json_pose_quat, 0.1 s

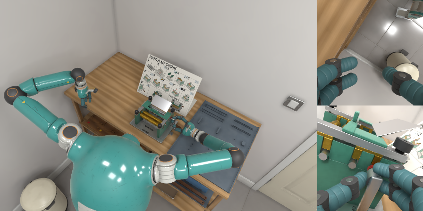R 464 -192 90, 39 91 -12, 85 -31 43, 5, tips 0 -10 145, 12 12 146, -12 12 147. L 332 331 201, 0 0 -100, -97 -24 0, 30, tips 0 24 145, 12 -24 147, -12 -23 147. Base. Camera -371 -264 1249, 62 13 -78, 29 -96 6
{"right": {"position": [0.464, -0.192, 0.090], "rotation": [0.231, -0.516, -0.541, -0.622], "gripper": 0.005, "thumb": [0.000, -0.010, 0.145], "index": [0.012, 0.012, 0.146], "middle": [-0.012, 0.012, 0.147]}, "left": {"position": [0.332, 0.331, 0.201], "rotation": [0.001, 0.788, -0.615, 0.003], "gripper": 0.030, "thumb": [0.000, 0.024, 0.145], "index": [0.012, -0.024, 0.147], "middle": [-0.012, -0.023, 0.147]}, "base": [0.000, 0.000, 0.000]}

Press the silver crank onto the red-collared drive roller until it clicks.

{"right": {"position": [0.466, -0.183, 0.090], "gripper": 0.000, "thumb": [0.000, 0.017, 0.128], "index": [0.012, -0.011, 0.135], "middle": [-0.012, -0.013, 0.134]}, "left": {"position": [0.332, 0.331, 0.200], "gripper": 0.031, "index": [0.012, -0.023, 0.147]}}
